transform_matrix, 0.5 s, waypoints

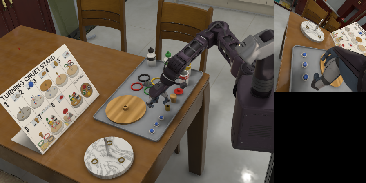R 426 -174 884, -1 0 -100, 85 53 0, 27, tips 13 11 92, 13 65 92, 5 37 63, -8 34 56, -18 33 50. Base. Camera 196 894 1901, 22 -73 -65, -97 -21 -9
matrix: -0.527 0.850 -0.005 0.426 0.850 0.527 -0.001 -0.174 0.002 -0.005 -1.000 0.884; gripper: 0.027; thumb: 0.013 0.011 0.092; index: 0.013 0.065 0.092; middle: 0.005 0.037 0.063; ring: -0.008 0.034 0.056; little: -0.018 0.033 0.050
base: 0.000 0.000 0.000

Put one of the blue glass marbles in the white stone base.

matrix: -0.578 0.816 0.002 0.426 0.816 0.578 0.005 -0.174 0.003 0.004 -1.000 0.853; gripper: 0.007; thumb: 0.014 0.026 0.088; index: 0.016 0.048 0.087; middle: 0.005 0.037 0.061; ring: -0.008 0.034 0.054
